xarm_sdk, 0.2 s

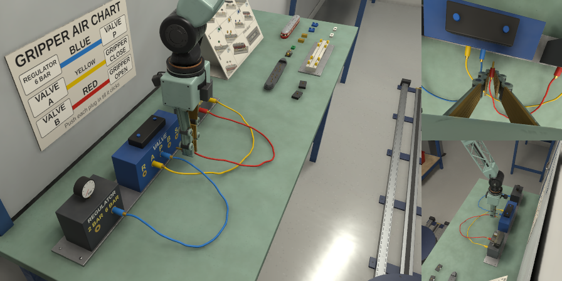R 623 -546 77, 0 1 -100, -73 -69 -1, 13. Base. Camera 916 181 750, -34 -69 -64, -90 44 0
arm.set_servo_cartesian([623.3, -546.4, 76.5, -179.6, 0.6, -46.7])
arm.set_gripper_position(63)
base.move(0.0, 0.0, 0.0)

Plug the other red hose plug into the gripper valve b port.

arm.set_servo_cartesian([627.8, -555.3, 73.5, -179.9, -0.1, -50.7])
arm.set_gripper_position(1)
